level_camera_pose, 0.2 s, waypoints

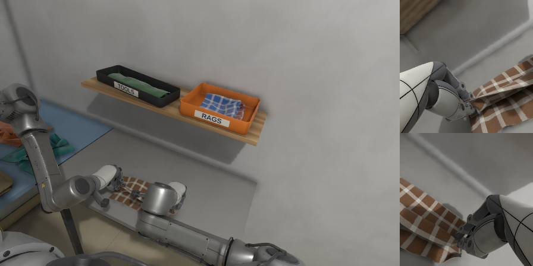R -12 704 533, 4 99 10, 38 -11 92, 0, tips 17 41 134, 28 51 135, 6 51 136, -11 52 132. L -225 704 602, 15 92 36, -26 38 -88, 0, tips 17 -43 135, 27 -52 135, 7 -53 136, -12 -51 132. Base. Camera 752, 7 57 82, 99 -13 0
R497676383504599510538489592000t500500500i500500500m500500500r500500500 L444676401515592536474538412000t500500500i500500500m500500500r500500500 B500500500

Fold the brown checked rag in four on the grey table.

R498671387504599511538488592000t502520493i494489495m500494497 L445671404513594532472534410000t503475490i494512494m498510495
